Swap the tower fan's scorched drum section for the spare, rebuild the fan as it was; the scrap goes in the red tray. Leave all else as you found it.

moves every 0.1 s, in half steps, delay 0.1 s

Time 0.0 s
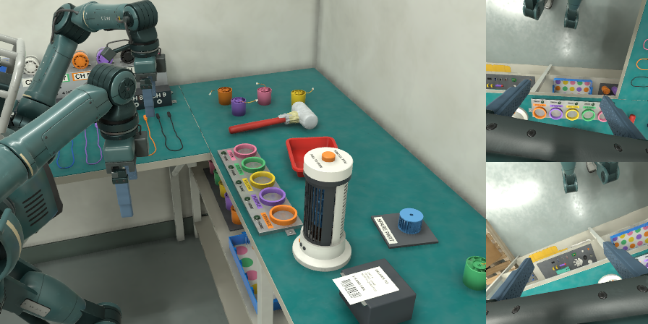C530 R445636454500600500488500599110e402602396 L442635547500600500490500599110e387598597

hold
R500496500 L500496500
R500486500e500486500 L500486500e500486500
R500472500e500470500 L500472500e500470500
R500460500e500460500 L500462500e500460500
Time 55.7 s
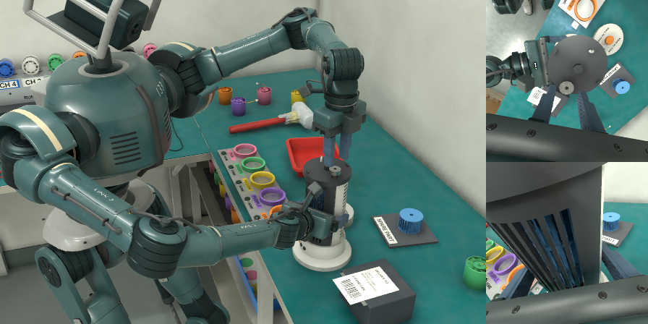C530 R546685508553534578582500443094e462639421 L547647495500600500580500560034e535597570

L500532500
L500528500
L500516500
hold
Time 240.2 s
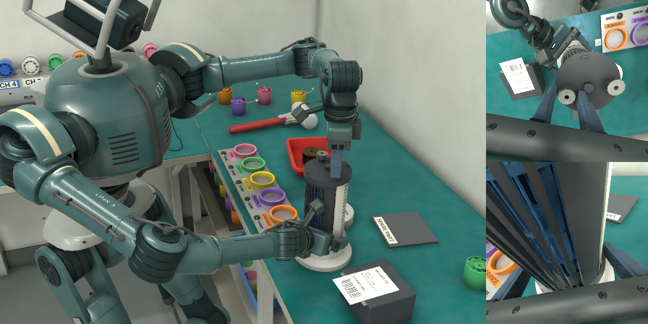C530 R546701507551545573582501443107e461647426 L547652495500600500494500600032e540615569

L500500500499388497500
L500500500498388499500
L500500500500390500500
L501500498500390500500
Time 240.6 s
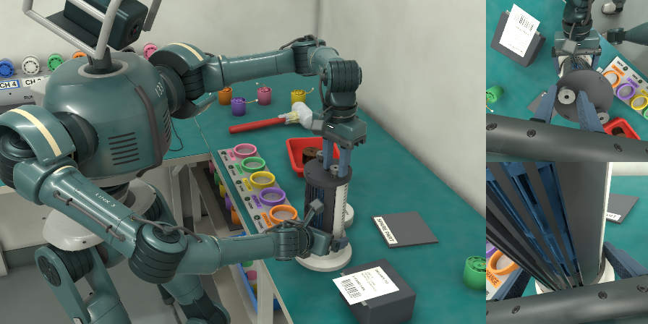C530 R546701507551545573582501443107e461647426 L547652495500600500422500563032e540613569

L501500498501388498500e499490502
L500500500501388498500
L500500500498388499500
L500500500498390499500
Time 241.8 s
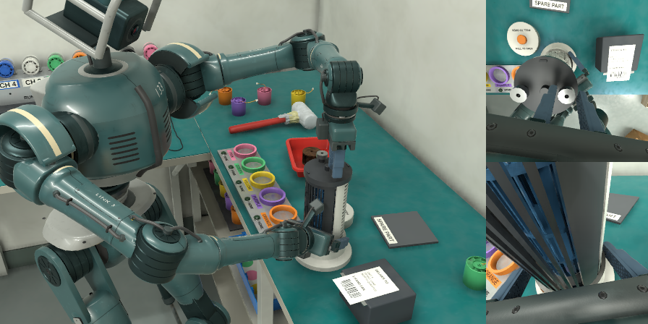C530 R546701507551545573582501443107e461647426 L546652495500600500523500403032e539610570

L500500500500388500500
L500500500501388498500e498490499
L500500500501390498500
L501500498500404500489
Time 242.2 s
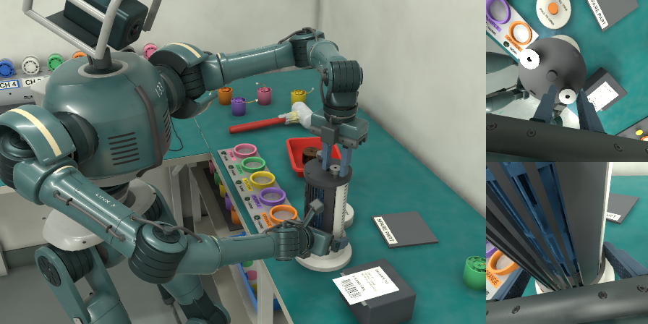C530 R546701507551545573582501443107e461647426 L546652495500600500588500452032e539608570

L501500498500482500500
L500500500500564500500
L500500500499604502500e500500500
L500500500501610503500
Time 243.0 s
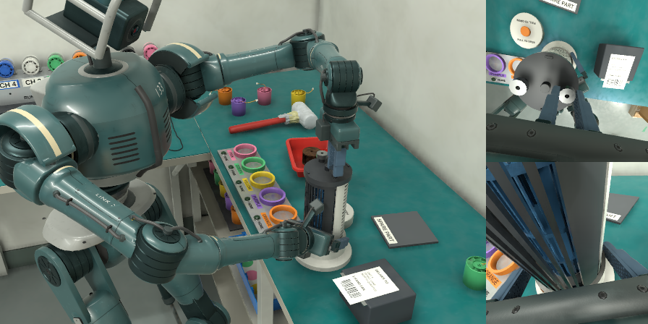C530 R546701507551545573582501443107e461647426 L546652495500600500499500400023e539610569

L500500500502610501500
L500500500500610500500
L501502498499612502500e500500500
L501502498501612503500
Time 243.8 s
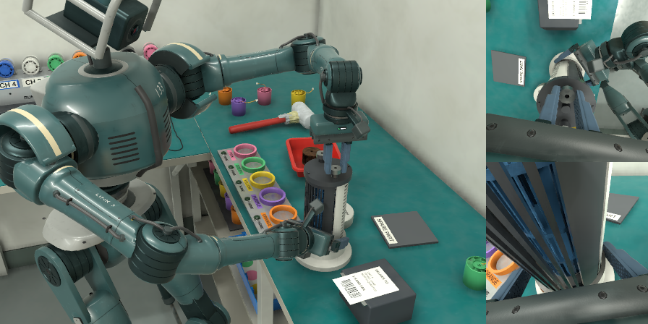C530 R546701507551545573582501443107e461647426 L547652495500600500401500510023e540613569

L501500498499610502500
L498500499500610500500e500500500
L498500499500612500500
L498500499501612503500
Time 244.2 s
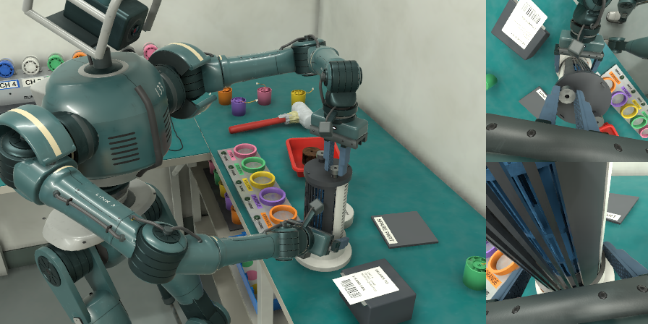C530 R546701507551545573582501443107e461647426 L547652495501600500441501580023e540613569

L498500499501610503500
L498500499501610503500
L498502499501612503500
L498502499502612501500e500500500
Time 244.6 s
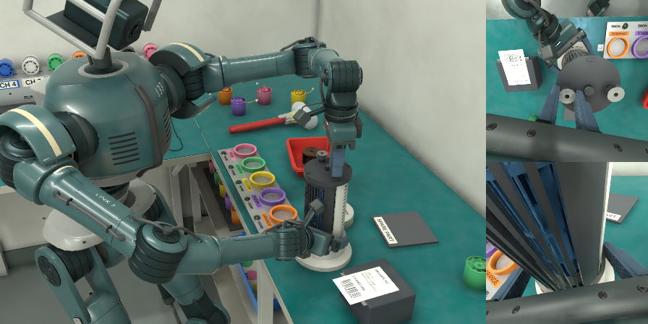C530 R546701507551545573582501443107e461647426 L547652495500600500519500598023e540615569

L498500499500612500500
L498500499501610503500
L500500500501610503500
L500500500501604503500
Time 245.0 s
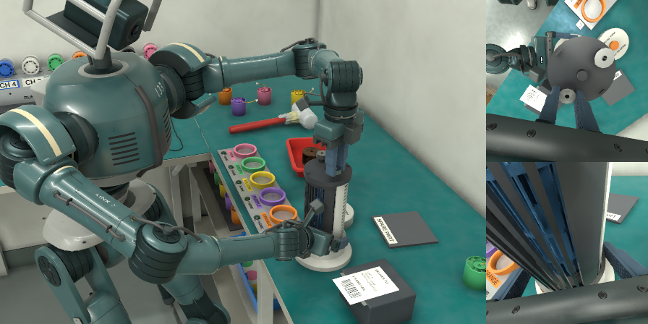C530 R546701507551545573582501443107e461647426 L547652495500600500585500552023e540616568

L500500500500564500500
L500500500500522500500
hold
hold
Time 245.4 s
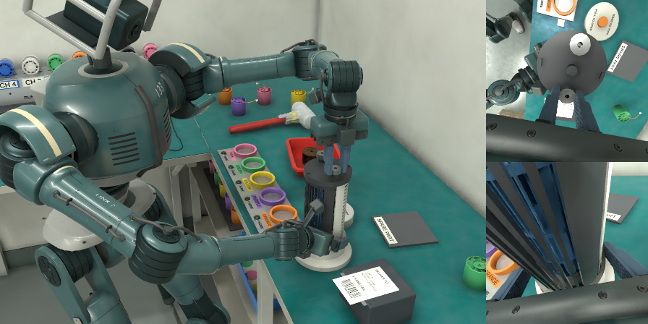C530 R546701507551545573582501443107e461647426 L547652495500600500597500526023e540616568

L500500500500454500509
L500500500500408500500e499488502
L500500500500390500500
L500500500501388498500
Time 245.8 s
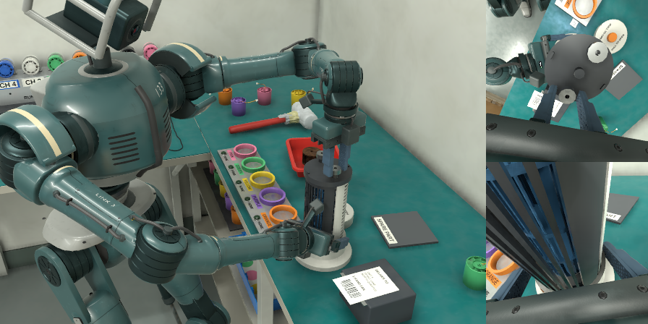C530 R546701507551545573582501443107e461647426 L546652495500600500569500572032e540615569

L500502500501390498500
L500502500498390499500
L500500500498390499500
L500500500500390500500
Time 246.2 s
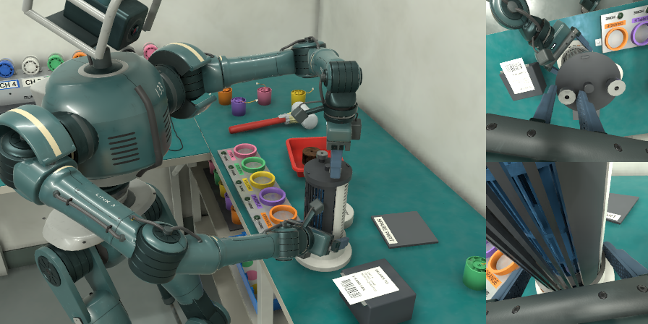C530 R546701507551545573582501443107e461647426 L546652495500600500494500600032e540615569

L501500498501390498500e499490502
L503500499501388498500
L500500500500390500500
L500502500500390500500
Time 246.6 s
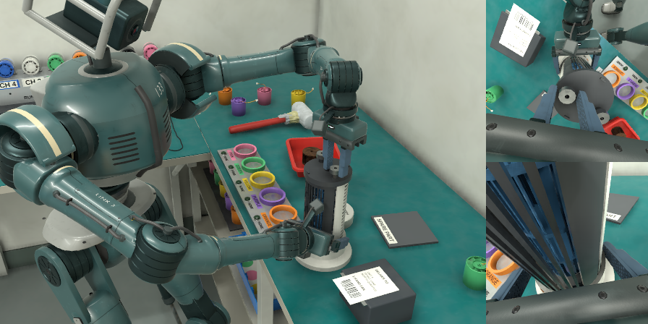C530 R546701507551545573582501443107e461647426 L547652495500600500422500563032e540613569

L500500500499388497500
L500500500499390497500
L500500500500390500500e499492502
L500500500500390500500
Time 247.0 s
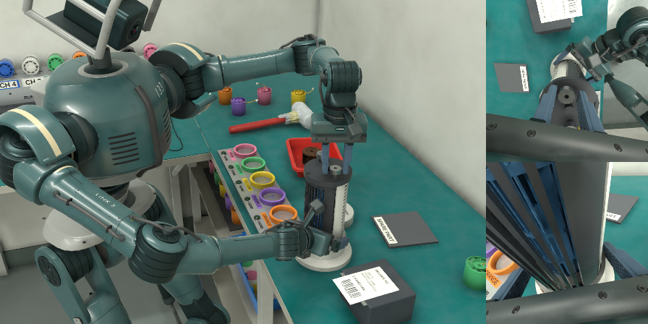C530 R546701507551545573582501443107e461647426 L546652495500600501401500485032e540612569

L501500498499390497500
L500500500501390498500
L500500500500390500500e498488503
L501500498500390500500
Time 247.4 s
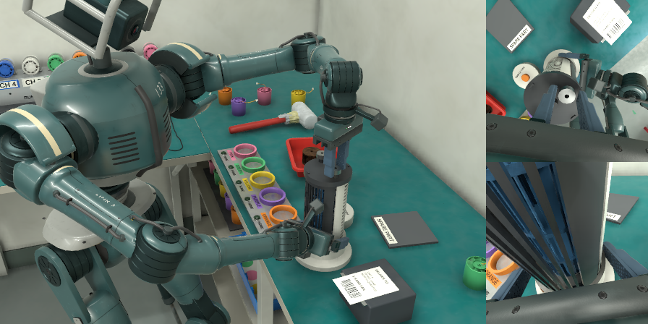C530 R546701507551545573582501443107e461647426 L546652495500600501444500417032e540611569

L500500500501390498500
L500500500501390498500
L500500500499388497500
L501500498498390499500
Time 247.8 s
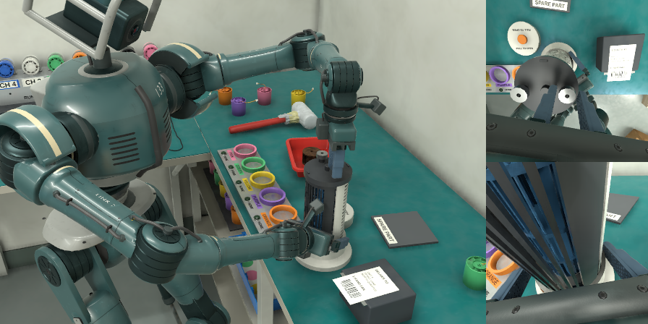C530 R546701507551545573582501443107e461647426 L546652495500600501524501403032e539610569

L501500498500390500500
L500500500500390500500
L500500500501390498500e498488503
L502500501501404498489
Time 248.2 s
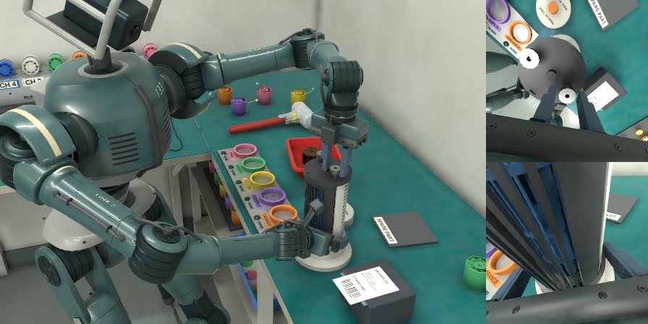C530 R546701507551545573582501443107e461647426 L546652495500600500588500452032e539608570

L500502500500480500500
L500502500499564502500
L500502500501604503500
L500500500502612501500
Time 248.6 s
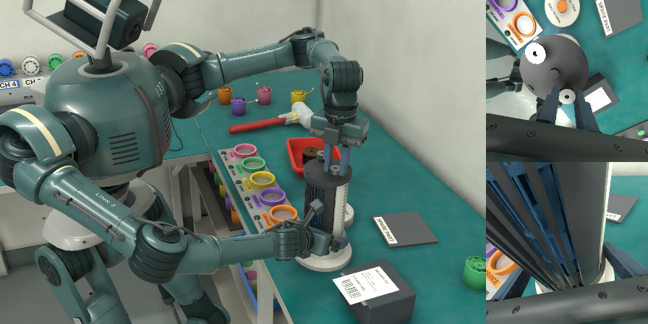C530 R546701507551545573582501443107e461647426 L547652495500600500573500432023e539609570

L500500500500612500500
L500500500499610502500e500502500
L500500500501610503500
L500500500502612501500
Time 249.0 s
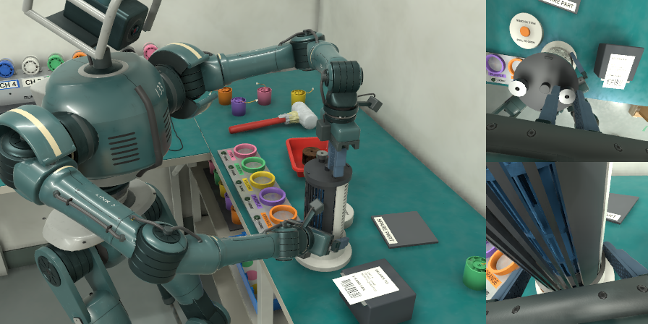C530 R546701507551545573582501443107e461647426 L547652495500600500500500400023e539610569

L500500500500612500500
L500500500499610502500
L500500500502610501500
L500500500502612501500e500500500
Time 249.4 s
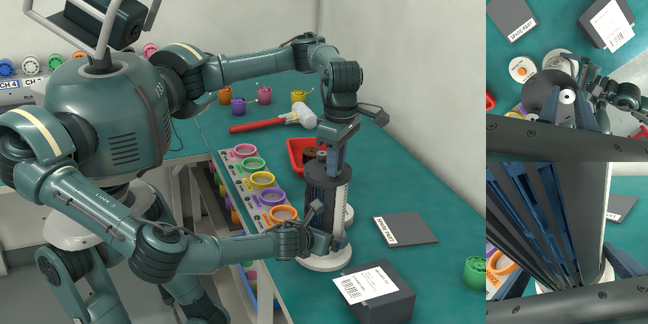C530 R546701507551545573582501443107e461647426 L547652495500600501426501433023e540612569

L500502500499612502500
L500502500499610502500
L500502500502610501500
L500500500502610501500
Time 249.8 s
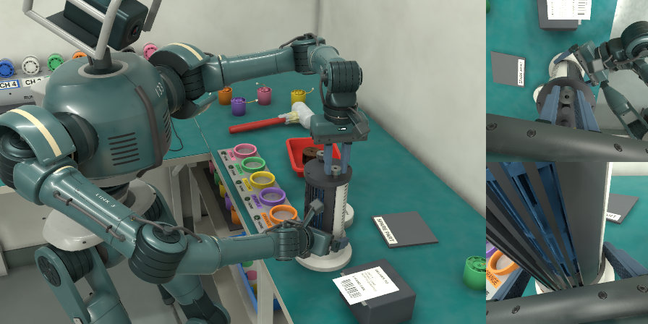C530 R546701507551545573582501443107e461647426 L547652495501600500401501510023e540613569

L500500500501610503500
L500502500499610502500e500500500
L500502500500610500500
L500500500502612501500
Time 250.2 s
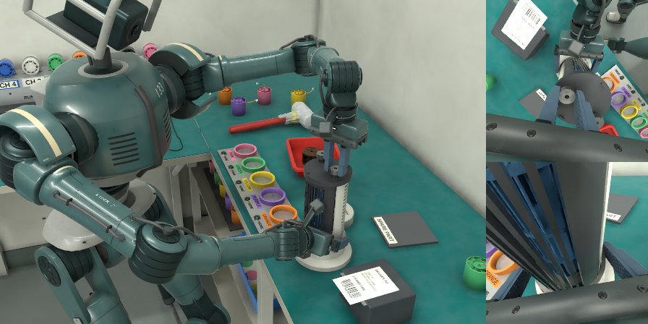C530 R546701507551545573582501443107e461647426 L547652495501600500440501580023e540613569

L500500500501610503500
L500502500501612503500
L500502500500610500500
L500502500502610501500
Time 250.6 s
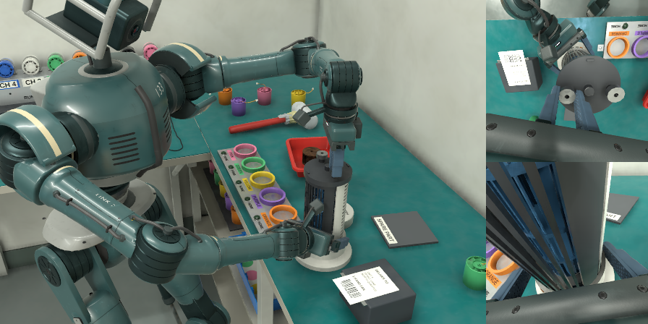C530 R546701507551545573582501443107e461647426 L547652495501600500519500598023e540615569

L500502500501610503500e500498500
L500500500501612503500
L500500500500610500500
L500500500500604500500
